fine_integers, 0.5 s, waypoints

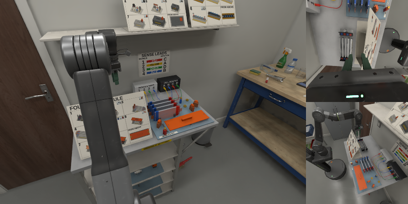R 653 -104 343, 0 0 -100, -99 -16 0, 26. Base. Camera -87 -33 711, 75 -30 -58, -37 -93 0
65277,-10404,34279,23959,-20315,5,2636,0,0,0

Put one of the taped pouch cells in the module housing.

65366,-10456,34230,23959,-20313,-3,2636,3238,-14164,826
